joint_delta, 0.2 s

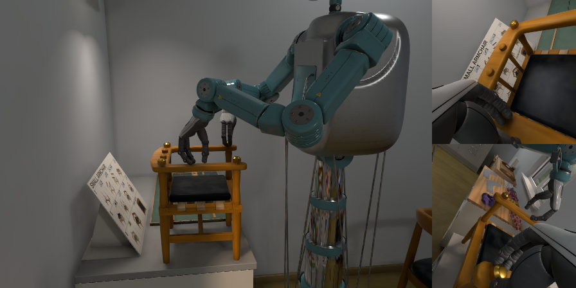R joints 24 46 -43 121 62 -65 -18, 342 -132 1101, 1 2 -100, 36 93 2, 16, tips 12 30 124, 24 59 125, 7 62 125. L joints 40 23 -43 97 38 -85 13, 467 121 1105, -18 10 -98, -84 51 21, 29, tips 15 -25 124, 24 -69 125, 6 -69 125. Torso joints 551. Base. Camera 494 1166 1387, -8 -97 -22, -100 8 -1

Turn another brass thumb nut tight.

R484496508515446502572485t510530488i497487495m499486494 L497496491479498501494509t500500500i502484503m500500500 B500500500
